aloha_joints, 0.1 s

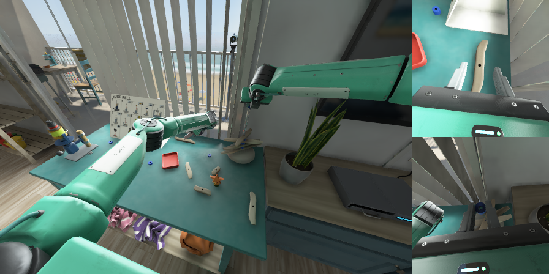R joints 121 13 -116 83 -103 54 72, 792 3 330, 72 9 -69, 12 -99 0, 20. L joints 85 16 -104 43 -124 97 118, 817 350 67, 2 72 -69, 100 -4 -1, 52. Torso joints 553. Base. Head 17 36. Camera 167 26 599, 75 24 -61, 29 -96 -1
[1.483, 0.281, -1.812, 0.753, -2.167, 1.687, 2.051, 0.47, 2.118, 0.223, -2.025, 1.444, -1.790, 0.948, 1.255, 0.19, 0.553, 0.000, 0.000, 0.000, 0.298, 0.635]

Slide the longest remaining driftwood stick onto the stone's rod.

[1.483, 0.281, -1.812, 0.753, -2.167, 1.687, 2.050, 0.47, 2.113, 0.222, -2.028, 1.446, -1.799, 0.944, 1.263, 0.00, 0.553, 0.000, 0.000, 0.000, 0.298, 0.635]
